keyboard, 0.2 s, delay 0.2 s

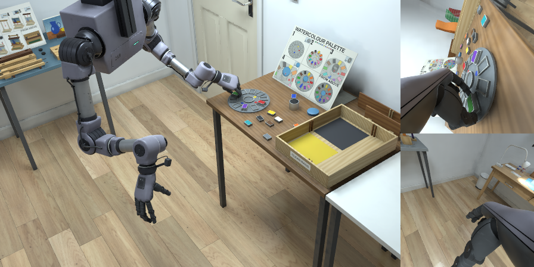R -241 1178 1118, 33 94 8, -48 24 -84, 96, tips 15 -12 123, 26 105 124, 5 106 125, -16 106 122, -40 102 103. L 80 1278 1977, 36 82 44, -86 11 49, 22, tips 14 -20 125, 22 -69 126, 5 -45 64, -12 -42 57, -28 -39 52. Base. Camera 1307, -5 61 79, 100 8 0

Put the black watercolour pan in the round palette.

L> r7 z13 thumb 1 3 0 index 1 -6 0 middle 0 0 6 ring 0 1 5 little 0 0 4
